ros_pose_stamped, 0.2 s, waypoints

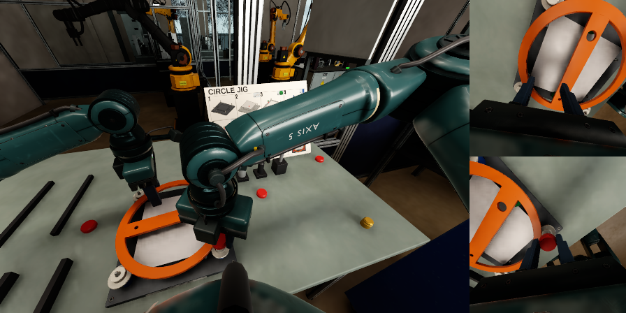R 261 31 946, 0 0 -100, -26 -97 0, 32. L 370 200 953, 0 0 -100, -91 -42 0, 51. Base. Head 0 38. Camera 116 0 1264, 79 0 -61, 0 -100 0
right_pose: {position: {x: 0.2615, y: 0.0308, z: 0.9458}, orientation: {x: 0.991, y: -0.132, z: 0.002, w: 0.000}}
right_gripper: {position: 0.0321}
left_pose: {position: {x: 0.3699, y: 0.1997, z: 0.9533}, orientation: {x: -0.844, y: 0.537, z: 0.001, w: 0.002}}
left_gripper: {position: 0.0507}
base: {forward: 0.0000, left: 0.0000, turn_left: 0.000}
head: {pan: 0.002, tilt: 0.662}

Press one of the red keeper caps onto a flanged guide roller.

right_pose: {position: {x: 0.2625, y: 0.0318, z: 0.9348}, orientation: {x: 0.991, y: -0.132, z: 0.002, w: 0.000}}
right_gripper: {position: 0.0003}
left_pose: {position: {x: 0.3700, y: 0.1994, z: 0.9534}, orientation: {x: -0.844, y: 0.537, z: 0.001, w: 0.002}}
